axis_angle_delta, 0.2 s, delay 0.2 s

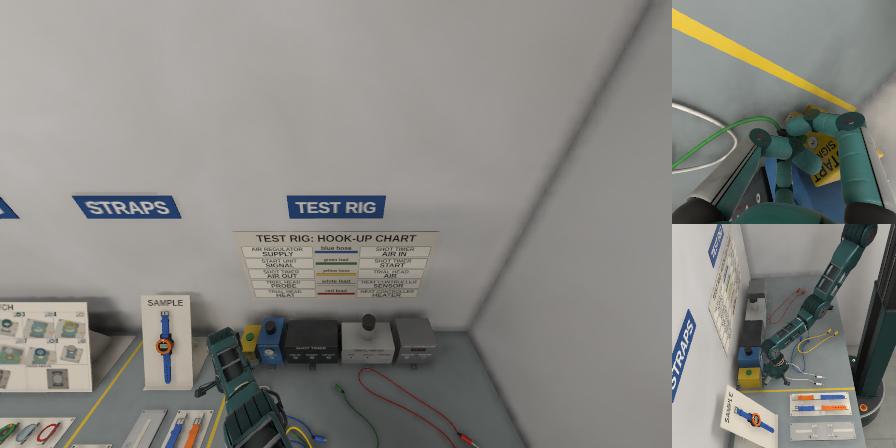R 483 311 824, 41 0 -91, 91 1 41, 20, tips 0 30 106, 10 6 133, -11 7 134. Base. Head 0 33. Camera 119 0 1668, 84 0 -55, 0 -100 0

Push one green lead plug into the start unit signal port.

position: 0.7 -0.2 0.3; gripper: 0.5; thumb: 0.0 0.0 0.0; index: -1.5 -0.9 -1.4; middle: 1.6 -0.9 -1.4
base: 0.0 0.0 0.0
